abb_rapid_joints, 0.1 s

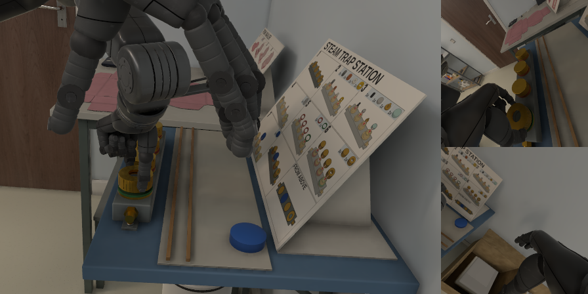R joints 108 61 -57 99 -100 103 -146, 473 -340 282, 0 0 -100, 100 0 0, 96, tips 15 -12 123, 21 106 124, 4 106 125, -13 107 122, -28 104 102. L joints 123 -15 -126 64 132 -105 173, 445 -21 66, 0 0 -100, 37 -93 0, 31, tips 16 -14 124, 16 -75 125, 6 -44 63, -10 -43 56, -22 -42 51. Torso joints 246. Base. Camera 478 -603 386, 15 90 -41, 99 -12 11
T_ROB_R: MoveAbsJ [107.6,60.7,-57.0,99.2,-99.8,103.2,-146.2], vmax, fine, tool0;
T_ROB_R: g_MoveTo 96.0;
T_ROB_R: Set_thumb [15.0,-12.0,123.1];
T_ROB_R: Set_index [21.1,105.7,124.2];
T_ROB_R: Set_middle [4.0,106.3,125.3];
T_ROB_R: Set_ring [-12.5,106.7,121.6];
T_ROB_R: Set_little [-28.1,104.4,102.2];
T_ROB_L: MoveAbsJ [122.6,-15.0,-126.2,64.2,131.8,-105.3,173.0], vmax, fine, tool0;
T_ROB_L: g_MoveTo 31.0;
T_ROB_L: Set_thumb [15.6,-13.9,124.3];
T_ROB_L: Set_index [15.7,-75.4,125.2];
T_ROB_L: Set_middle [6.3,-44.4,63.0];
T_ROB_L: Set_ring [-10.3,-43.4,55.7];
T_ROB_L: Set_little [-21.9,-41.9,50.8];
Set_torso [246.0];
Set_base [0.0,0.0,0.0];

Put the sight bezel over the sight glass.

T_ROB_R: MoveAbsJ [107.6,60.7,-57.0,99.2,-99.8,103.3,-146.1], vmax, fine, tool0;
T_ROB_L: MoveAbsJ [122.7,-13.1,-122.3,70.0,123.7,-104.2,167.4], vmax, fine, tool0;
T_ROB_L: g_MoveTo 15.5;
T_ROB_L: Set_thumb [16.2,-31.2,121.6];
T_ROB_L: Set_index [17.4,-57.1,121.5];
T_ROB_L: Set_middle [6.3,-44.5,63.0];
T_ROB_L: Set_ring [-10.5,-42.8,55.9];
T_ROB_L: Set_little [-21.4,-41.5,51.1];
Set_base [-0.2,0.0,0.0];
